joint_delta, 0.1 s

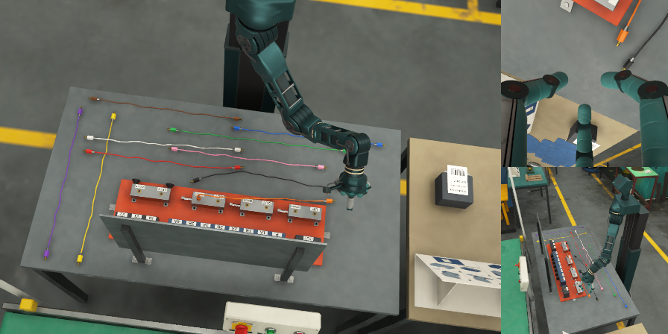R joints -53 35 94 -31 -93 -131, 444 396 173, 10 18 -98, -99 7 -8, 46, tips 0 -31 153, 27 16 152, -27 16 153. Torso joints 727. Base. Camera 1124 29 1927, -39 1 -92, -13 99 6

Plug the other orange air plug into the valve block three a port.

R474463505508513459501t500500500i500500501m500500500
